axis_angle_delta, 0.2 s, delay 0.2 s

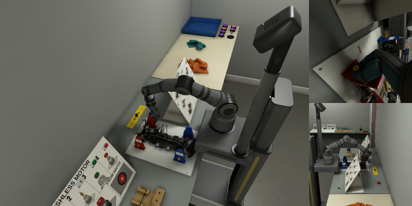R 494 61 49, 29 43 -85, -95 0 -31, 10, tips 12 23 104, 13 55 105, 5 37 62. Base. Camera 68 870 1066, 32 -66 -68, -92 -39 -6

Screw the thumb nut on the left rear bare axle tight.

position: -0.3 -0.2 0.0; rotation: -0.03 -1.00 -0.03 12.4; gripper: 0.0; thumb: 0.2 2.4 -0.8; index: 0.3 -2.2 -0.9; middle: 0.0 0.0 -0.3
base: 0.0 0.0 0.0
